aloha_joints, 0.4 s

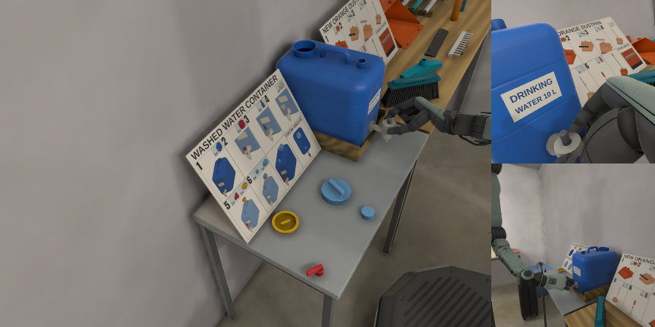R joints 41 -9 63 101 -40 -62, 488 -94 95, 62 54 -57, 73 -66 16, 18, tips 20 29 149, 21 80 150, 8 53 77, -13 51 69. Torso joints 834. Camera -21 787 935, 59 -38 -71, -62 -77 -10
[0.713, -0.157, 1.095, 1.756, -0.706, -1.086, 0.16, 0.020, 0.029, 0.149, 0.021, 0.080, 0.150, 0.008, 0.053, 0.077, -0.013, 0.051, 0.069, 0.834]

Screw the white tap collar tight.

[0.687, -0.169, 1.100, 1.823, -0.668, -1.130, 0.03, 0.022, 0.056, 0.141, 0.024, 0.056, 0.142, 0.008, 0.053, 0.076, -0.013, 0.051, 0.068, 0.834]
